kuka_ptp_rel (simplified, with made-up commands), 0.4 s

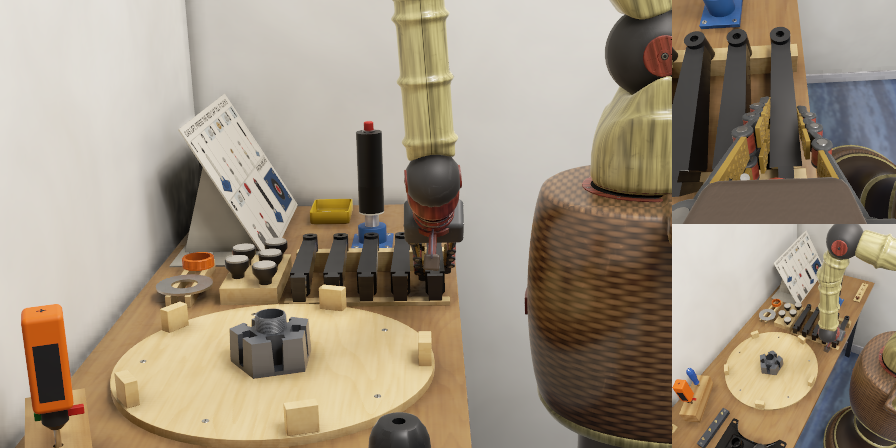R joints -12 16 56 111 88 -45 5, 367 -129 48, 12 -70 -71, -99 -17 0, 28. Torso joints 246. Base. Camera 87 1429 582, 27 -92 -28, -96 -27 -4

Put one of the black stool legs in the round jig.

PTP_REL {A1 -0.86, A2 -7.04, A3 -5.89, A4 8.33, A5 3.46, A6 -0.16, A7 -6.66}
GRIP(17.9)
